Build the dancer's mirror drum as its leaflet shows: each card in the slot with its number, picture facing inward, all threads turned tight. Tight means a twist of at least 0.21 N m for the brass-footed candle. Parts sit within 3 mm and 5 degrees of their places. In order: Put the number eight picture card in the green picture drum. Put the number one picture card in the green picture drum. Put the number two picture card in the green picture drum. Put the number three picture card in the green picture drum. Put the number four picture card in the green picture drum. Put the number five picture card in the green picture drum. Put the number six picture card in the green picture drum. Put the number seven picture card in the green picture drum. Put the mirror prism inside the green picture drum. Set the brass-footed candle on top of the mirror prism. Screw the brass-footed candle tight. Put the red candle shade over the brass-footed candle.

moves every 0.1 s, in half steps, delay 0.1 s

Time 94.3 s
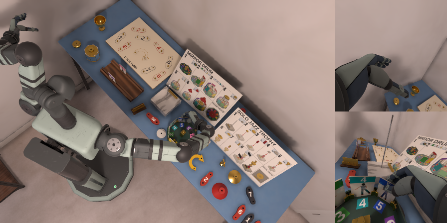C570 R558869369442581509494484599000t512532604i520544605m505542605r491536547e545793303 L362776452565546561566507425081t513510603i518411604m503411605r489410602e392725379

Rt500501500i500499500m500499500
Rt500499500i500501500m500501500
hold
Rt500499500i500501500m500501500
Ri500502500m500501500
Rt500496500i500505500m500505500
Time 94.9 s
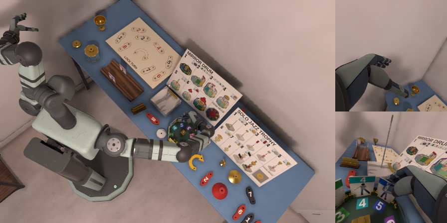C570 R558869369442581509494484599002t513530604i520546605m505543605r491536547e545793303 L362776452565546561566507425081t513510603i518411604m503411605r489410602e392725379

Rt500492500i500509500m500511500r500499504
Rt500490500i500510500m500513500r500498505
R499496498t500494500r500498505
Rt500498500i500504500r500499504
Rr500500503
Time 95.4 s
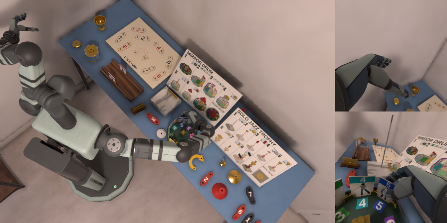C570 R558869369442581509494485599023t512521605i520556605m505557605r492534552e545793303 L362776452565546561566507425081t513510603i518411604m503411605r489410602e392725379

R497488500
R497468500r500500502
R494446502r500500501
R488430504500502500500
R483422507
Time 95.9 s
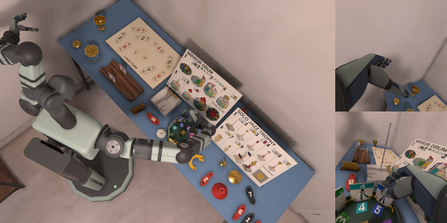C570 R558862369442581509494484599024t513521605i520557605m505558605r492534555e544789301 L363776452565546561566507425081t513510603i518411604m503411605r489410602e392725379

R470418513498504501500
R457418523498508501500e484440477
R445416529498512501500
R438412534498512501500e475428486
R435408536496514501500e470416499
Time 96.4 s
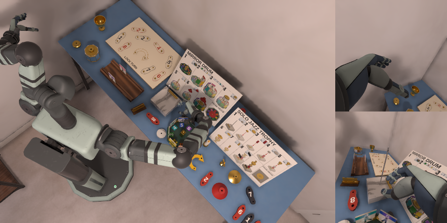C570 R549841375442581513502486599024t513521605i520557605m505558605r492534555e540774294 L362776452565546561566507425081t513510603i518411604m503411605r489410602e392725379

R435410536496514501500e462408512
R432412538498514501500e454402528
R427420542498516501500e442398543
R419428545497518502500e435400553
R414442548497520502500e430416554
